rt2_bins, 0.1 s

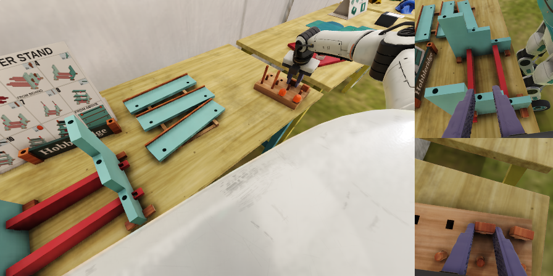R 474 -758 55, 11 -44 -89, -97 -25 0, 31. L 374 450 290, 8 -68 -73, -99 -11 0, 30. Base. Head -31 55. Camera 132 -38 516, 49 -30 -82, -52 -85 0

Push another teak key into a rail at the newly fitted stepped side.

0 128 128 132 128 128 128 255 128 128 128 128 128 128 194 128 128 128 128 128
